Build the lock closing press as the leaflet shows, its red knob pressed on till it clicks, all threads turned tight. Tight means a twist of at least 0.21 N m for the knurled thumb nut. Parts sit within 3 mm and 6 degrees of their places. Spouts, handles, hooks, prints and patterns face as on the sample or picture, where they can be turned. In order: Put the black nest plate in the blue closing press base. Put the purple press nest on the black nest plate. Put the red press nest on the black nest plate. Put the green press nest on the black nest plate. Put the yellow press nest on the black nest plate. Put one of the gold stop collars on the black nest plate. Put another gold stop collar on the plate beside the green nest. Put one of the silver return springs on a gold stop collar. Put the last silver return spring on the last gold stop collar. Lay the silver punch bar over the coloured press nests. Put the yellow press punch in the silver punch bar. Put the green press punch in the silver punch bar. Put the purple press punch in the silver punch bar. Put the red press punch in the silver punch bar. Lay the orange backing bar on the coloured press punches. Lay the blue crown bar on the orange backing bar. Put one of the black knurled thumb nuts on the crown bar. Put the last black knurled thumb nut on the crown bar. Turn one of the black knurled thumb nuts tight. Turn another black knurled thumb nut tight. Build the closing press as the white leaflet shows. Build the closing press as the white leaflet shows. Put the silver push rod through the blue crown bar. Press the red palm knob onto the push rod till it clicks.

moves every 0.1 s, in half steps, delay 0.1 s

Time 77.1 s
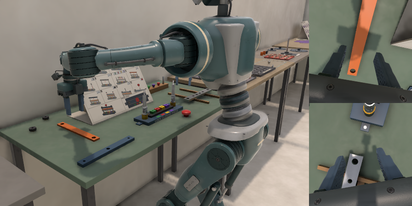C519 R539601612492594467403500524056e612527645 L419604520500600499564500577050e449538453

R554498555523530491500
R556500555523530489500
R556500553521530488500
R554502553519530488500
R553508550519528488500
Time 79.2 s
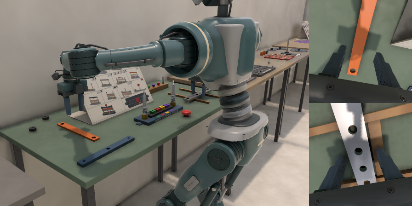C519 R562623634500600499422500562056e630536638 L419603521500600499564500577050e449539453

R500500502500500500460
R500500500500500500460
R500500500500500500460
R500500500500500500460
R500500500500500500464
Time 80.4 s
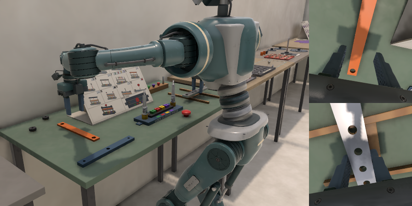C519 R559616634500600499422500563035e630535638 L419604521500600499564500577050e449538453

R440420477
R433418471
R431424460
R431432448e420462519
R432444436e413462516
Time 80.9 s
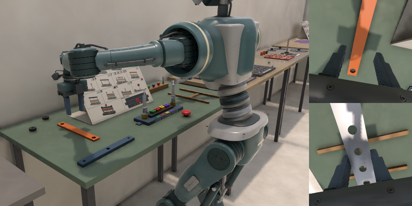C519 R542594625500600500422500563035e616529644 L419604521500600499564501577050e449538453

R435454424e406466510
R439468415e401468503
R442478408e395470494
R445482404e393474485
R445484404e393476477
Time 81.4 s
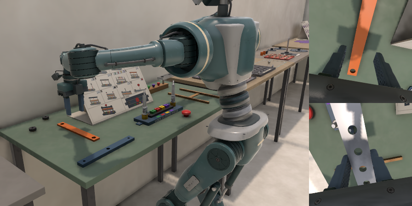C519 R525585602501600500422500563035e589520645 L419604521500600499564501577050e449538453

R445486404e392480468
R447488405e394482459
R447492405e398488451
R450496409e407492447
R464510431e433500459
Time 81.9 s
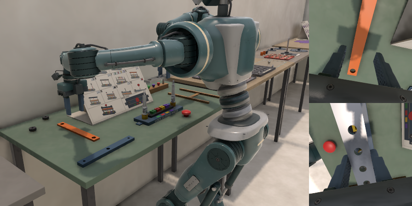C519 R510582576500600501422500563035e559514635 L419604521500600499564500577050e449538453

R478522458e459506473
R489518483
hold
hold
hold
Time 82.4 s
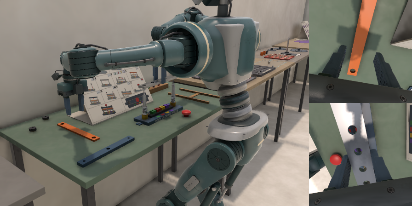C519 R506585568500600500422500563035e548515628 L419604521500600499564500577050e449538453

R500512502
R500526502
R502532500
R502532500
R500526500
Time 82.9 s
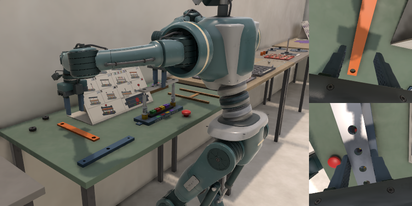C519 R506591568500600500422500563035e547517628 L419604521500600499564500577050e449538453

R500520500
R500524500
R500532500
R500544500
R500548500
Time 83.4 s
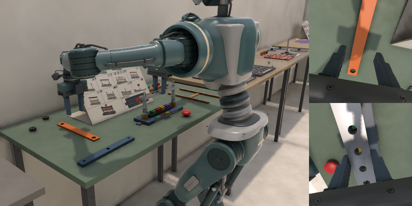C519 R506599568500600500422500563035e546522628 L419604520500600499564500577050e449538453

R500538500
R500522500
R502508500
hold
R500500500
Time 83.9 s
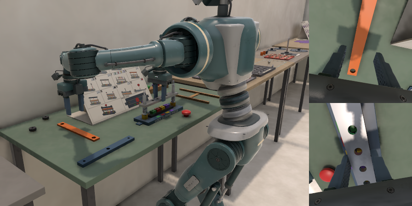C519 R506607568500600500422500563035e544527628 L419604520500600499564500577050e449538453

hold
R500500500498500500510
R500500500498500500508
hold
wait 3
R499478506
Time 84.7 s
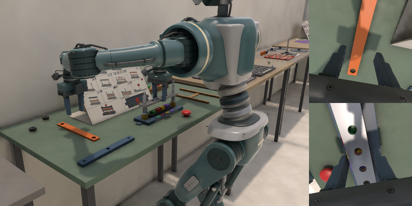C519 R506607568500600500422500563043e544527628 L419604520500600499564500577050e449538453

R499458516500504500492
R495466540498512502500
R489482567495518503500
R486494591495522505500e563498540
R484498603494524507500e569500540
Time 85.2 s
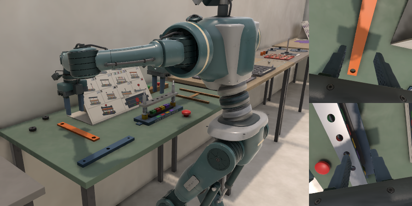C519 R504600579498600497429501570035e552524633 L419604521500600499564500577050e449538453

R483500607494526507500
R485500607496528507500
R485500607496528507500
R483500607496526507500
R483500607496526507500
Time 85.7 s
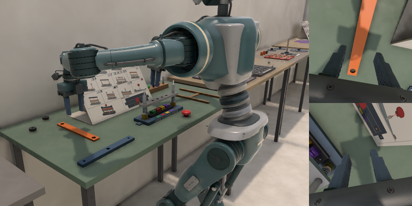C519 R499600609490599494449500586035e570526642 L419604520500600499564500577050e449538453

R483498607498526508500
R483498607498528510500
R483500607498528510500e520504504
R479500606498528508500
R472498598498526508500
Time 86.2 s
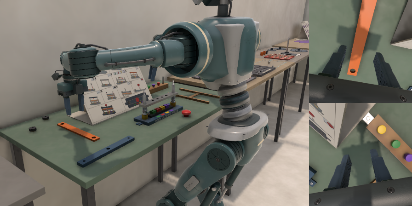C519 R494600639481598495473500596035e578529645 L419604521500600499564500577050e449538453

R455502556498522508500
R440508512501518506500
R452520485
R472530480502504502500
R490522488
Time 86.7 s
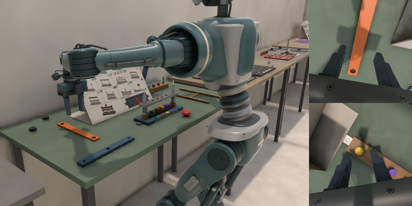C519 R483603647475597498489500599035e570532643 L419604520500600499564500577050e449539453

hold
R500500500
hold
R500504500
R500518498
R500534498
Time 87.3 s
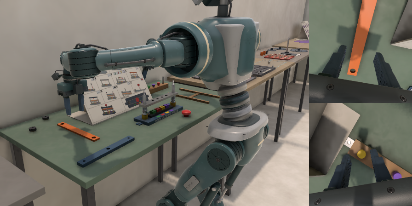C519 R482605646474597498489499599035e569533643 L419604520500600499564500577050e449539453

R498538500
R498534500500498500500
R500530498
R500526500
R500516500
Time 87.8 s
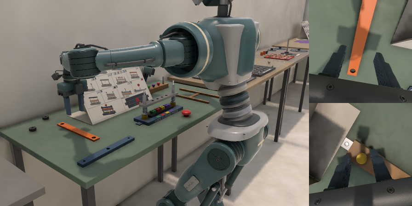C519 R482615646475597498488499599035e567538642 L419604520500600499564500577050e449539453

hold
hold
R500498500500500500465
hold
hold
hold
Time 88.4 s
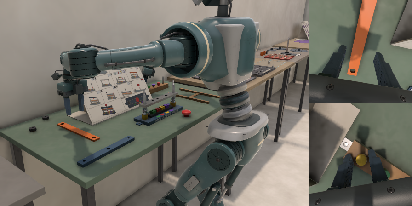C519 R482616646475597498488499599024e567539642 L419604521500600499564500577050e449539453

hold
hold
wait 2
R500478500
R504456499
R518450492500494500500
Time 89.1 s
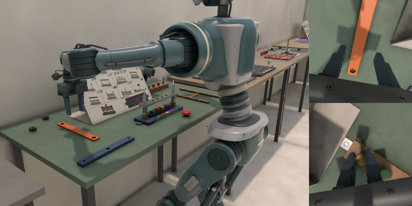C519 R482614646475597498488499599017e567538642 L419604521500600499564500577050e449539453

R537456481500484500500
R557466465498476500500e554474514 Le500500502
R564474449498470500500
R556480430498466500500
R541480417498464498500
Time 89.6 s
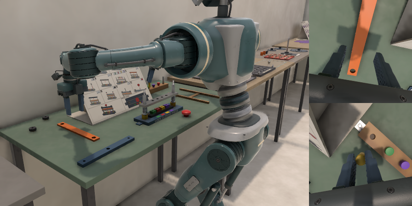C519 R493603638475597493472500596017e580531645 L419604521500600499564500577050e449539453

R528480408500464498500
R521478404500464500500
R517478403500464500500
R515480401498464500500e477482495
R514480399498464500500e471482494
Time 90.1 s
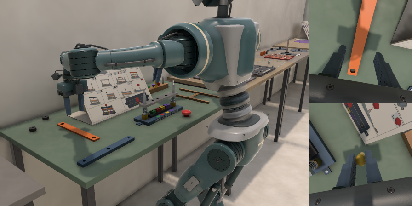C519 R502597613479597485441500581017e583529646 L419604520500600499564500577050e449539453

R513478401500466500500
R515478401500466500500
R515480401500466500500
R513484403498466500500
R512490408498468500500
